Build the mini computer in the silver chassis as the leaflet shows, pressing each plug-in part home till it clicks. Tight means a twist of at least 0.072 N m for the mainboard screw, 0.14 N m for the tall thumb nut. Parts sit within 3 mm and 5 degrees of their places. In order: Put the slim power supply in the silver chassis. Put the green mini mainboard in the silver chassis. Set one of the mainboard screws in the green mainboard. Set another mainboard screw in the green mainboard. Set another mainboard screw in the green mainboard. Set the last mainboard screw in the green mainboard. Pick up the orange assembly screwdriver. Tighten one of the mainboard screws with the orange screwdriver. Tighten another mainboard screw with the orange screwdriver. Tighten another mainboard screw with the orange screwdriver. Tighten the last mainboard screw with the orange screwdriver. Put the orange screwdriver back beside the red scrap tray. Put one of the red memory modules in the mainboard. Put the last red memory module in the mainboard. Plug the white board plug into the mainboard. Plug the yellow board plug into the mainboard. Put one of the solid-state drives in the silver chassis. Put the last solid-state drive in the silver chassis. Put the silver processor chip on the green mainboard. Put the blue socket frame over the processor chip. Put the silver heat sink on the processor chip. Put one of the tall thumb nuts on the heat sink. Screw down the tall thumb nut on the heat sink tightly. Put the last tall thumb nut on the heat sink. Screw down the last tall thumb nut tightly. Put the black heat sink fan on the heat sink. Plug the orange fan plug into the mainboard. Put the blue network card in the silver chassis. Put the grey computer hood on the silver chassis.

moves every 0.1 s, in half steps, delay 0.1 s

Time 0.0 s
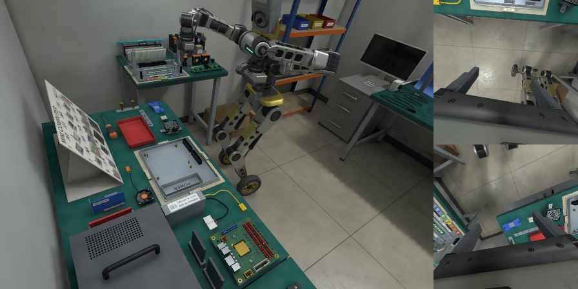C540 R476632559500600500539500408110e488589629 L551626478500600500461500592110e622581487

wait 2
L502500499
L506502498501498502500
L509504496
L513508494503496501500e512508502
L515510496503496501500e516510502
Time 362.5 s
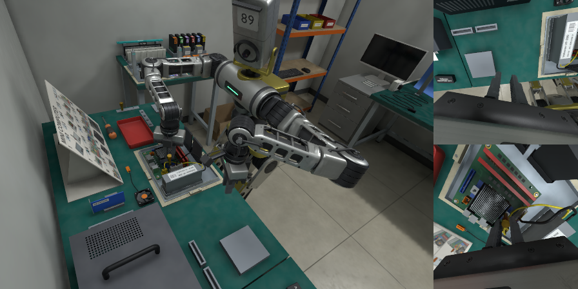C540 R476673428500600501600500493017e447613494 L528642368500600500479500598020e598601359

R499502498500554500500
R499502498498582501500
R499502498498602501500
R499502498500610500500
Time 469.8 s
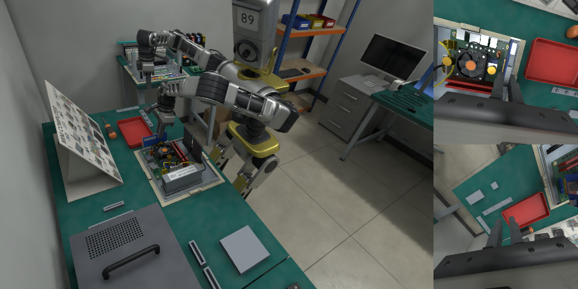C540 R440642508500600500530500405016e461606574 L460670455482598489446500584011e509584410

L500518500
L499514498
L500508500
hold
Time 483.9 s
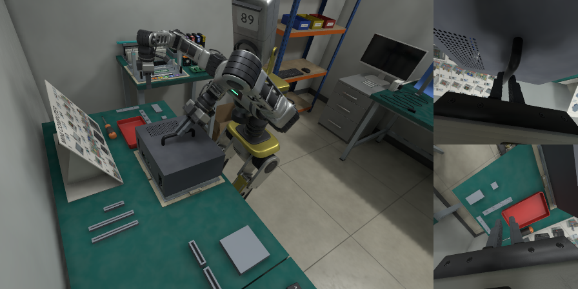C540 R440642508500600500530500405016e461606574 L482648435441571462554500416013e526563401

L502504499
hold
hold
L501502502
L501508502
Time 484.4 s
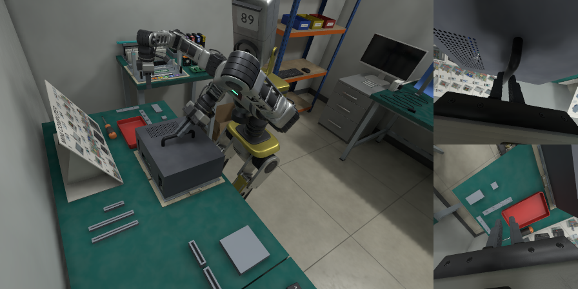C540 R440642508500600500530500405016e461606574 L482650435441571462554499416013e525564402

L502510499
L502506499
hold
hold
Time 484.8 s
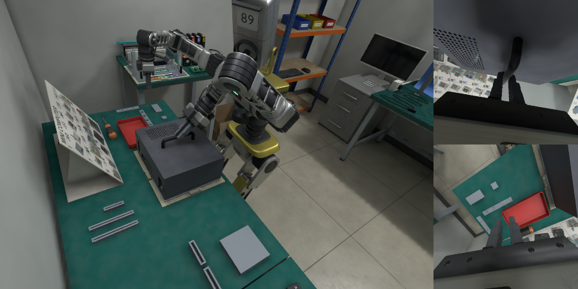C540 R440642508500600500530500405016e461606574 L482652435441571462554500416013e524565402

hold
L500506500
L500514500
L497518499502500499500
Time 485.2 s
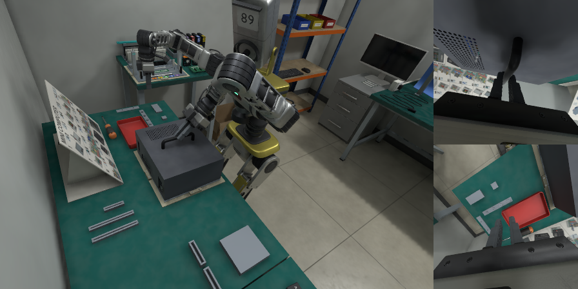C540 R440642508500600500530500405016e461606574 L483654435441571462554500416013e523566402

L497520497503500497500
L496524495
L493528494502500495500
L491528495
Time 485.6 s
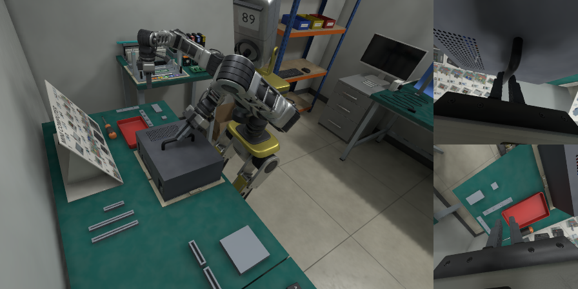C540 R440641508500600500530500405016e461606574 L483654435441571462554500416013e522567402

L491528495
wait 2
L494518496
L497508499501500497500
L498500501
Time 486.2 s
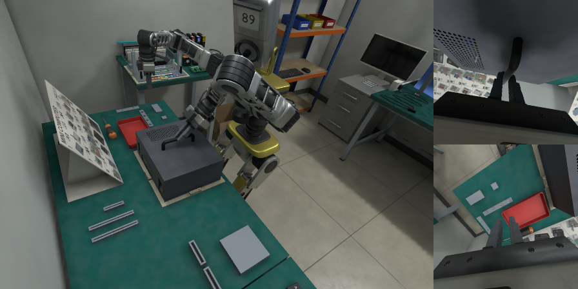C540 R440642508500600500530500405016e461606574 L483654435441571462554500416013e522567402

L500494500500500500500
L500492500
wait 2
L498494501500500500527
hold
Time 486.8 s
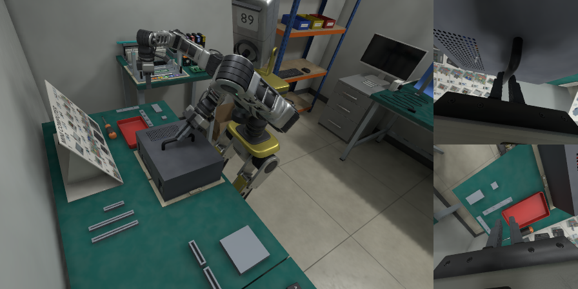C540 R440642508500600500530500405016e461606574 L483654435441571462554500416013e522567402

L503498501
hold
L502492499
L502472499
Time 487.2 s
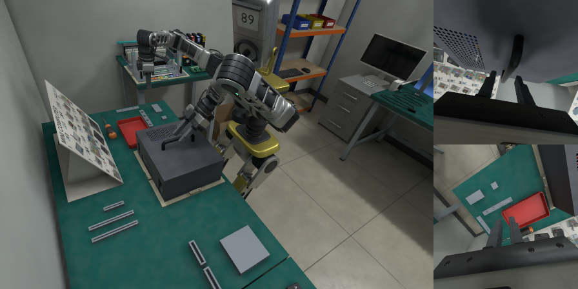C540 R440642508500600500530500405016e461606574 L482653435441571462554500416040e523566402

L502458499
L502452499500498500500
L505454491505490502500e536474489
L511464480508478503500e533478486
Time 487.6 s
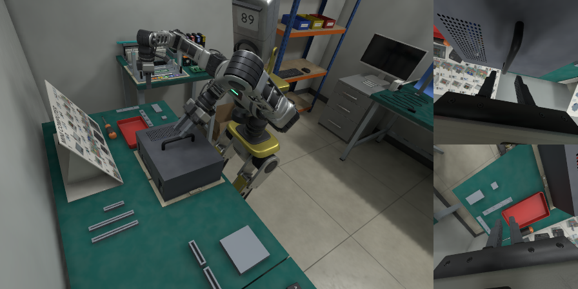C540 R440642508500600500530500405016e461606574 L483644434441571462555500417040e530561399

L520478465513466505500
L528490453518454507500
L535498446521446508500
L536502443521442508500
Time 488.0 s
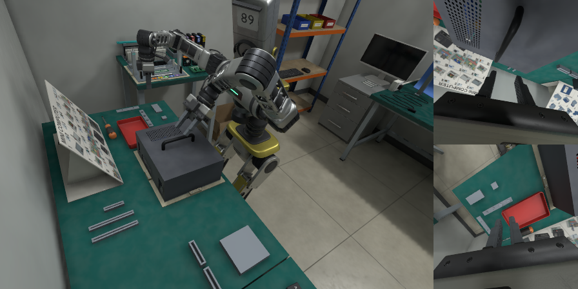C540 R440642508500600500530500405016e461606574 L488640426450574454576512436040e536560393

L536502443521442508500
L537502445521442508500
L537502445522442510500e541504463
L537502445522442510500e546506461
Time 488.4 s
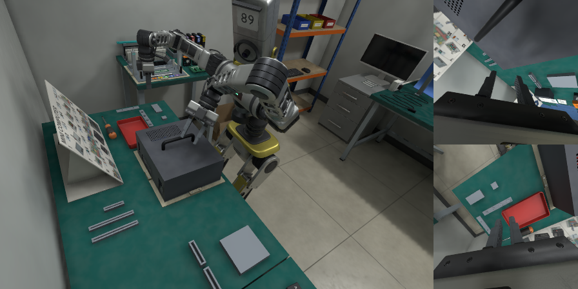C540 R440642508500600500530500405016e461606574 L496640414467579449594525478040e544561385

L538502447523442508500e549512457
L536502447523442508500e551518456
L536502447521442508500e556520458
L536502447521442508500e561524459
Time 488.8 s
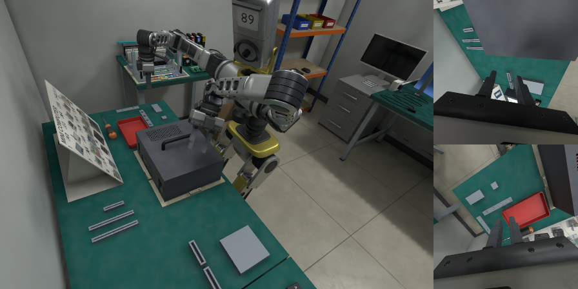C540 R440642508500600500530500405016e461606574 L504641402483586452592532525040e555565375

L535502450522442510500e564526462
L535502450522442510500
L535502450521442508500
L535500450523442508500
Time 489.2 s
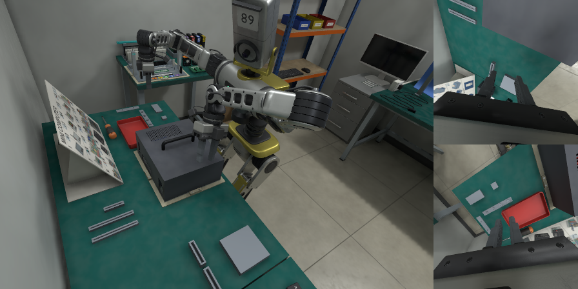C540 R440642508500600500530500405016e461606574 L512641391496593462569530566040e570572367

L534500453523442508500
L532502453521442508500e564558472
L531502452521442508500
L531502450521442508500
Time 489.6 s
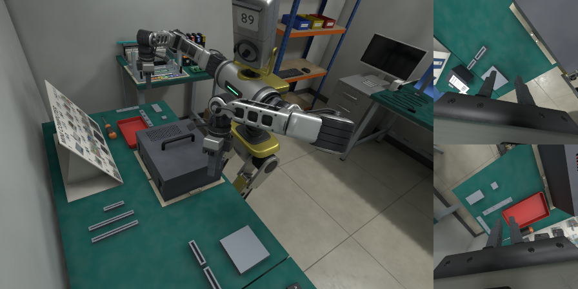C540 R440642508500600500530500405016e461606574 L519641381503598479531519593040e585584361

L530500452521444508500
L529500457519448509500
L524500464516456506500
L515500474511468504500
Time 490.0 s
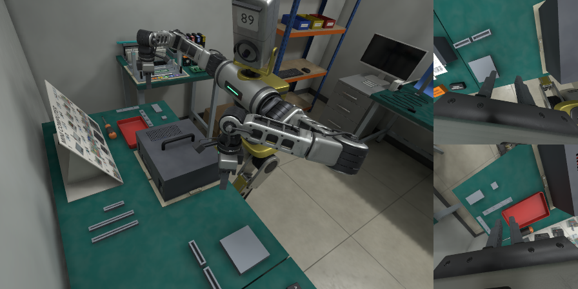C540 R440642508500600500530500405016e461606574 L526641371501600495490505599040e597594360

L507500486505482502500
L504498494503494501500
hold
hold
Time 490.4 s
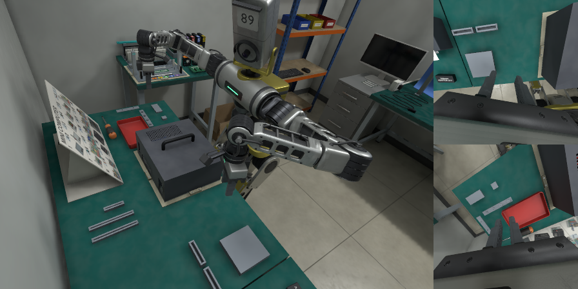C540 R440642508500600500530500405016e461606574 L528641368500600500478500598040e599597361

hold
hold
hold
hold
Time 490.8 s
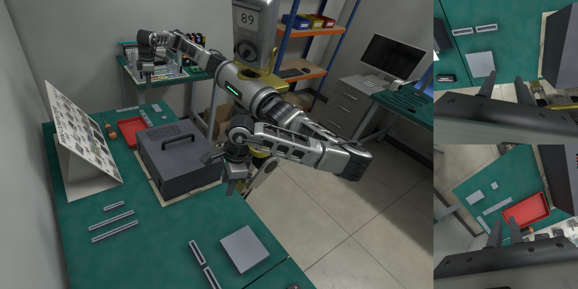C540 R440642508500600500530500405016e461606574 L528641368500600500479500598040e599596361

hold
hold
hold
hold
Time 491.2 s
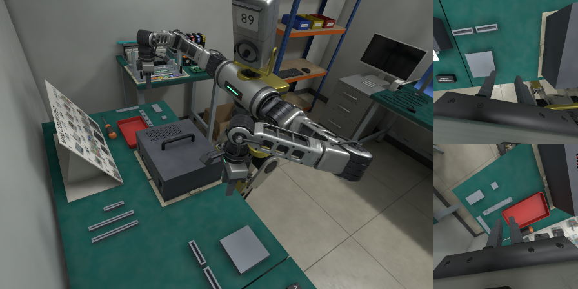C540 R440642508500600500530500405016e461606574 L528641368500600500479500598040e599596361

done
